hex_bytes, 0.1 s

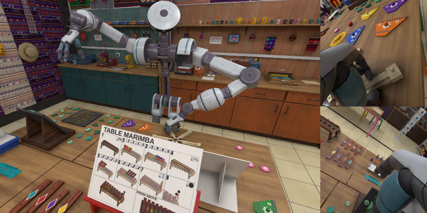R -549 158 1055, 0 100 0, -37 0 -93, 119, tips 21 -14 152, 30 130 154, 6 130 155. L 93 735 1064, -2 100 1, 97 2 24, 13, tips 24 -34 133, 26 -80 136, 9 -56 79. Base. Camera 1536, 0 43 90, 100 -1 0

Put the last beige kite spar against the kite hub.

800800800800800800000800800800800800800800800800800800800800800800E177FF80E8037FE7EB803800800800800800800
